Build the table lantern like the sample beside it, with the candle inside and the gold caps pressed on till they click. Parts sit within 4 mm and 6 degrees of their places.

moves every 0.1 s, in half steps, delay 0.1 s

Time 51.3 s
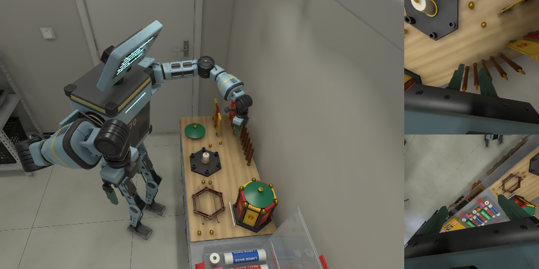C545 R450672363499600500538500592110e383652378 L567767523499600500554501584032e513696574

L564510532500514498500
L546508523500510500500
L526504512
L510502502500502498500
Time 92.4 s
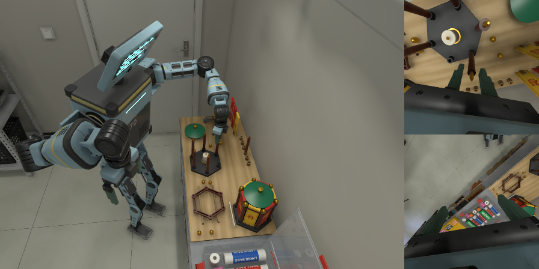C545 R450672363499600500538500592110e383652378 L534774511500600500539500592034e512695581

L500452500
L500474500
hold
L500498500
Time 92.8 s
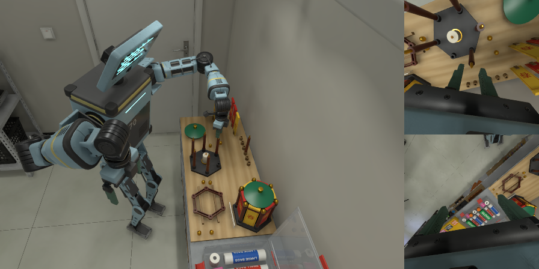C545 R449672363499600500538500592110e383652378 L534763511500600500539500592034e511690583

hold
hold
B501498497
B506492490
B511484479
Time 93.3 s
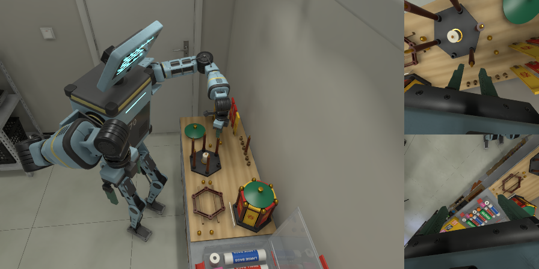C545 R449671363499600500539500592110e382652378 L534763510500600500539500592034e511690582

B516476469
B519471463
B521469461
B519470463
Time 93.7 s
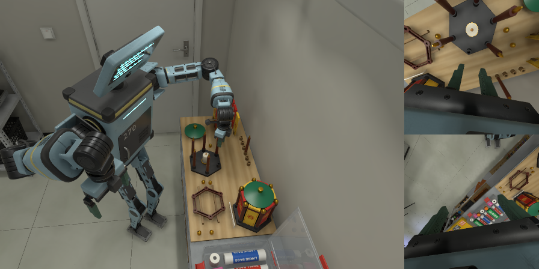C545 R438672346499600500547500588110e371652366 L536763484500600500548500588034e522690555

B516475469
B512482477
B506491487
hold
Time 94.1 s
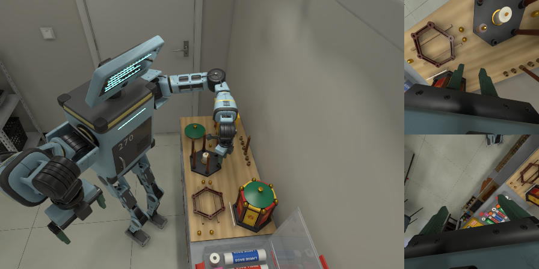C545 R426672332499600501555500584110e362652359 L536763461500600500555500583034e527690536

hold
hold
hold
hold
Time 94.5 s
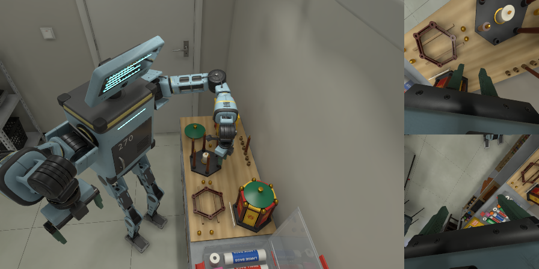C545 R426671333499600500555500584110e363652360 L536763462500600500555500583034e527690537

hold
hold
hold
hold
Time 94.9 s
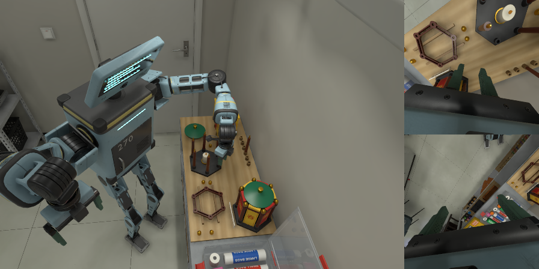C545 R426672333499600500555500584110e363652360 L536763461500600500555500583034e527690537

L501500502500500500497
L512498517500498500497
L529496535500496500500
L546496556500494500500
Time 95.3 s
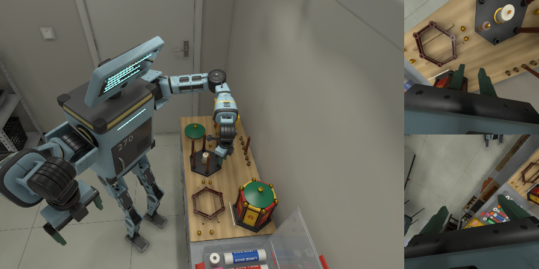C545 R425672332499600500555500584110e363652360 L537763463500600500555500584031e527690538

L557496571500494500500
L562496578500494500500e488502559
L563496581500492500500e487500555
L565498581500492500500e488504551
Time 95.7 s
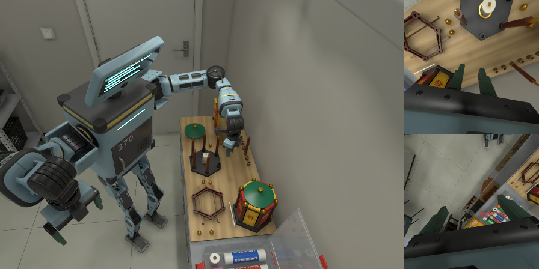C545 R426672333499600500555500584110e363652360 L548762477500600500551500586031e525691549

L563502583502492500500e487508546
L563500581500492500500e489510538
L566500579500492500500e488506534
L563508581500492500500e492510527
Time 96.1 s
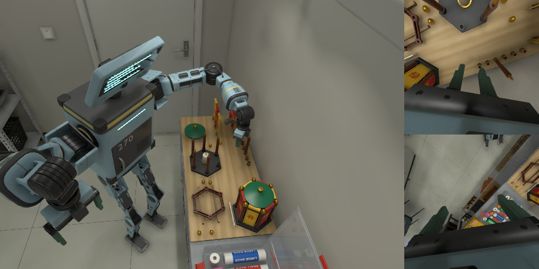C545 R425671333499600500555500584110e363652360 L564761497500600499545501589031e522693561

L563508581500492498500e493510521
L560514576500494498500e495510513
L552522566500494500500
L535528545
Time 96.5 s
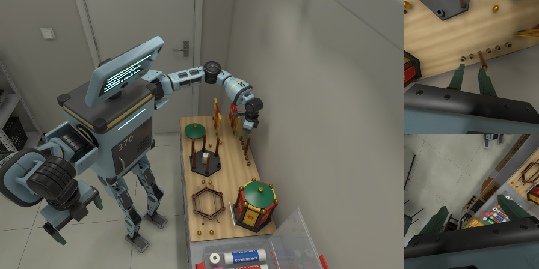C545 R425671333499600500555500584110e363652360 L578764513500600499541501591031e521695564

L521526523
L508516510
L501504502
hold
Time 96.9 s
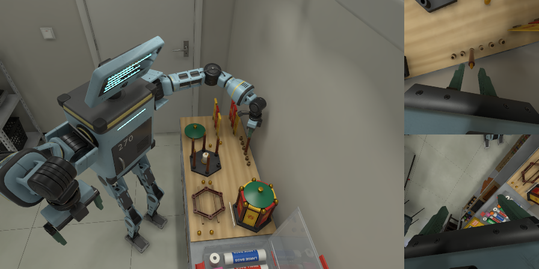C545 R426672333499600500555500584110e363652360 L581768519499600499539501592031e521697564

hold
L500510498502498500500
L500520498
L500536498
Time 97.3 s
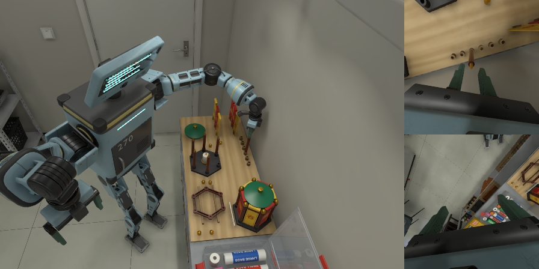C545 R425672333499600500555500584110e363652360 L581769518500600500539500592031e521697564

L500548500500500498500
L500552500
L500546500
L500532500
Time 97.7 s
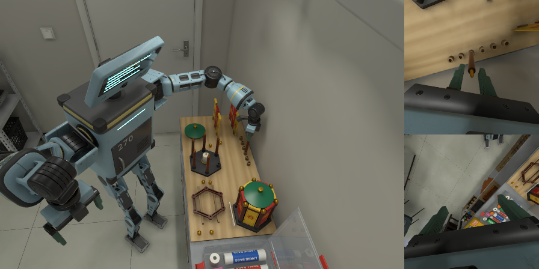C545 R426672333499600500555500584110e363652360 L581778518500600500539500592031e522701562

L500518500
L500508500
hold
hold
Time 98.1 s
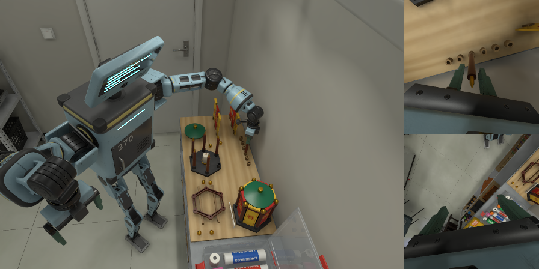C545 R425672333499600500555500584110e363652360 L581783518500600500539500592031e522703561

L500500500500500500469
hold
hold
hold
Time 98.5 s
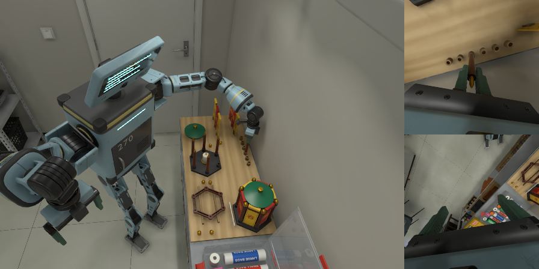C545 R426672333499600500555500584110e363652360 L581783518500600500539500592016e522703561

L500496500
L500482500
L500464500e499480506
L498450500e496474507
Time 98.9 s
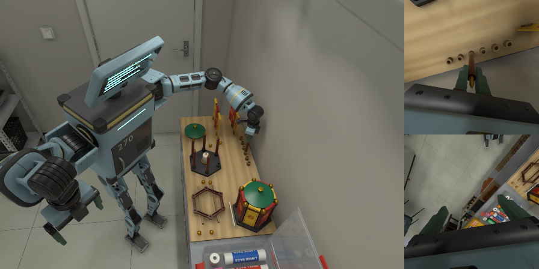C545 R426672333499600500555500584110e363652360 L581781518500600500539500592016e522703562

L493444496
L477452484
L457468473
L438478459
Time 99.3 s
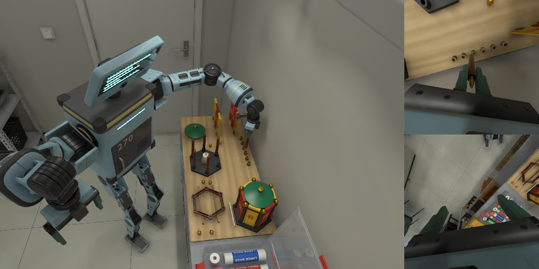C545 R425672333499600500555500584110e362652360 L578770516500600500539499592016e521698564

L424486449
L416496445e496490509
L414502445e500490502
L414506445
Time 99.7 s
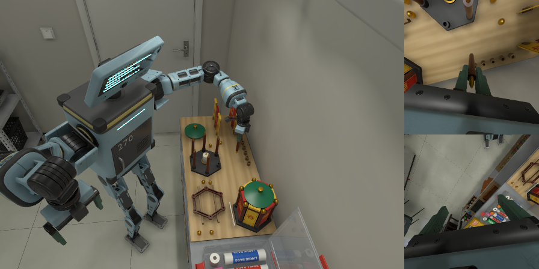C545 R425672333499600500555500584110e363652360 L561768505501600501539499592016e519696568

L416506445
L420508448
L425510452
L443510462
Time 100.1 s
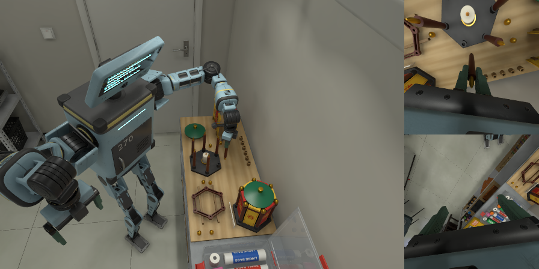C545 R425672333499600500555500584110e363652360 L544770494500600501539499592016e520695566

L463506475e506494485
L482502488
L495500497
L498502501500500502500
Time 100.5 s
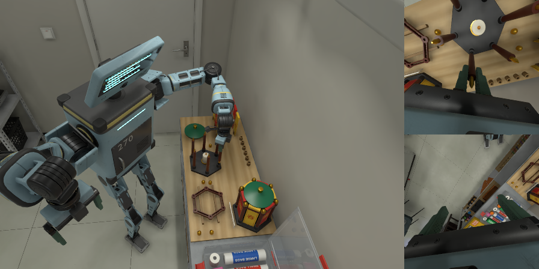C545 R425672333499600500555500584110e363652360 L536771489500600500539500592016e521695562

hold
hold
hold
L501500502500502502500
L501504502
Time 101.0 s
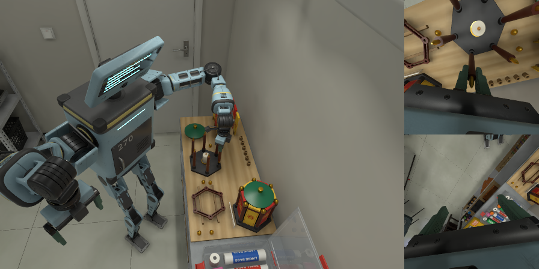C545 R426672333499600500555500584110e363652360 L536771489499600500539500592016e521695562

L500510500
L500518500
L500524500
L500530500
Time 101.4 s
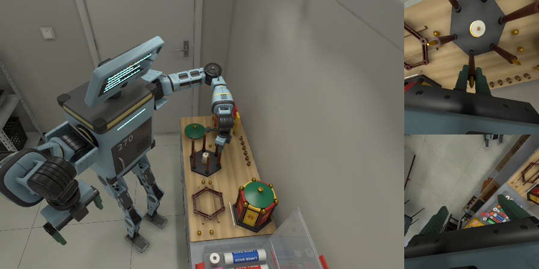C545 R426672333499600500555500584110e363652360 L537774490499600500539501592016e521696562

L500530500
L500522500
L500514500
hold
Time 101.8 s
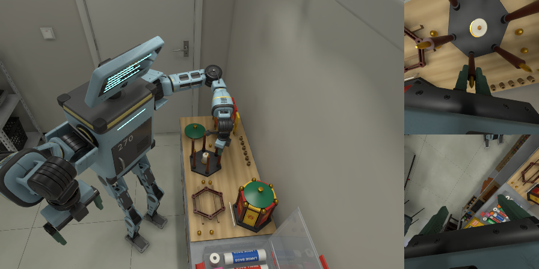C545 R426672333499600500555500584110e363652360 L537779490498600500539501592016e522698561

L500502500
hold
hold
L500502500500500500518
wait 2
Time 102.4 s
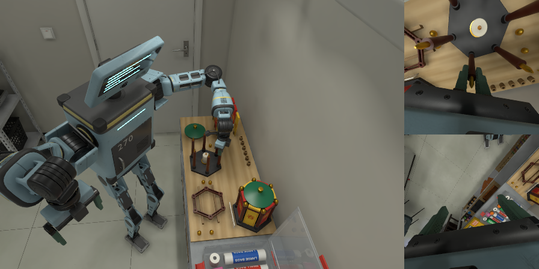C545 R425672333499600500555500584110e363652360 L537779490498600500539501592021e522698561

hold
L500490500
L500474500
L500456500
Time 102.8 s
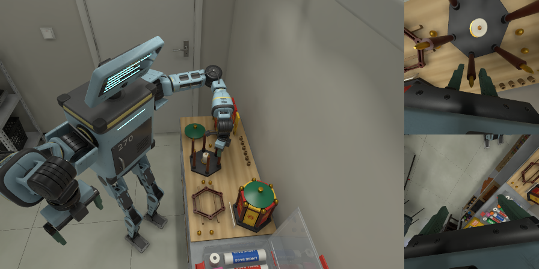C545 R426672333499600500555500584110e363652360 L537779490498600500539501592034e522698561

L500440500e494474509
L500432498500504500497e495470505
L499436494500512500500
L500454482500522500500
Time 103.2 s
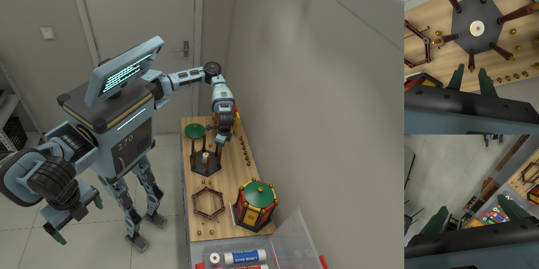C545 R425671333499600500555500584110e362652360 L537767489499600500541501591031e521693563

L501474461500532500500
L502498439500536500500
L504520421500538500500
L505536409500538500500
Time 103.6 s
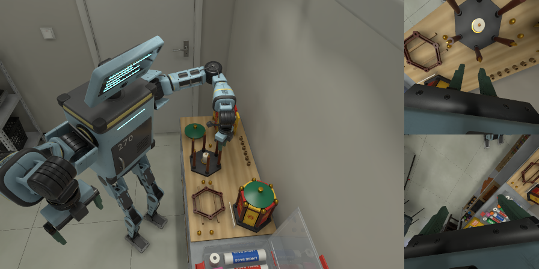C545 R425672333499600500555500584110e363652360 L537761480499600500562501579031e524691552

L504546402500536500500e520514398
L502554402500534500500e514518396
L502558406500532500500
L503562408499532498500
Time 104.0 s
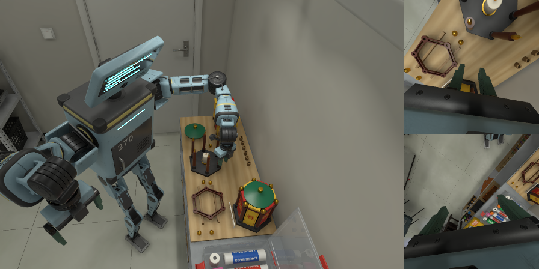C545 R426672333499600500555500584110e363652360 L538772459498600501580501559031e528696530

L505566409499532498500
L504572415498534500500
L502576420498534500500
L503576433499536498500
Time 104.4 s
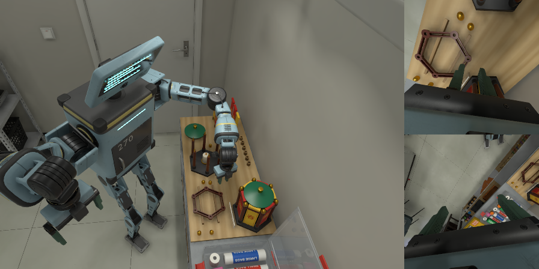C545 R425672333499600500555500584110e363652360 L538784442498600500591501541031e526704514

L504570448499534498500e472544434
L503554468499528498500
L501534486500520500500
L500520498500512500500
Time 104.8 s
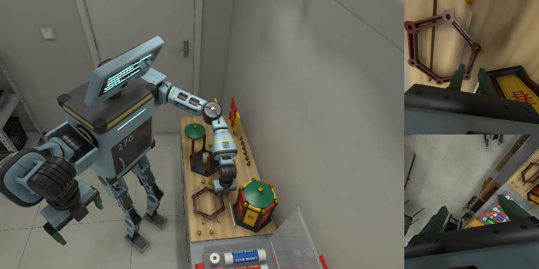C545 R425672333499600500555500584110e362652360 L538799430499600500598501518031e521714500

hold
hold
hold
L500510500
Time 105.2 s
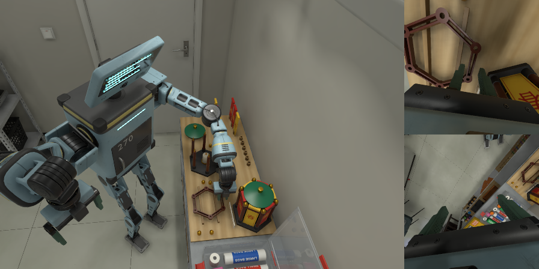C545 R426672333499600500555500584110e363652360 L538801430499600500599501512031e520716499

L500522500
L500534500
L500536500
L500528500
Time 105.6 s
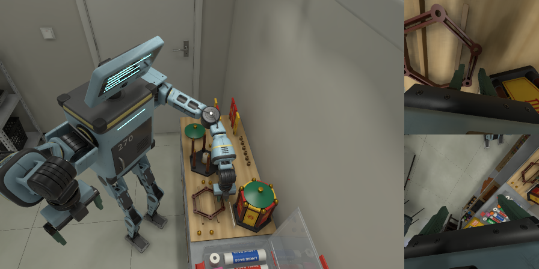C545 R426672333499600500555500584110e363652360 L538807430499600500599501512031e518720497

L500518500
hold
L500504500
L500502500500500500469
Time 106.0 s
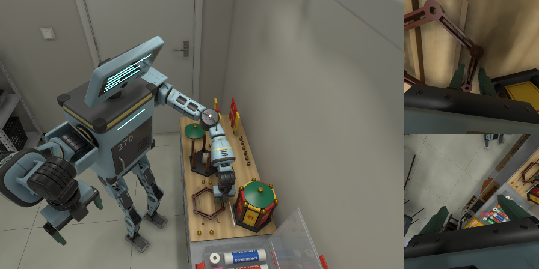C545 R425672333499600500555500584110e363652360 L538810430499600500599501512031e518721497

hold
hold
hold
L500496500
L500476500
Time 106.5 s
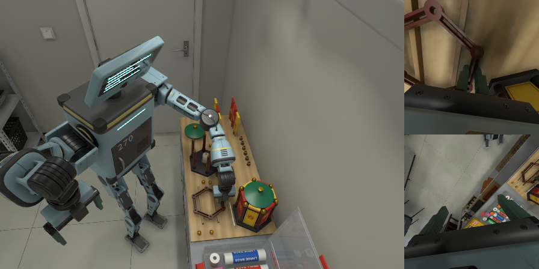C545 R426672333499600500555500584110e363652360 L538810430499600500599501512014e518722497

L500450500
L501422502e520446519
L499402506500500500500e521434525
L499392514e521432534
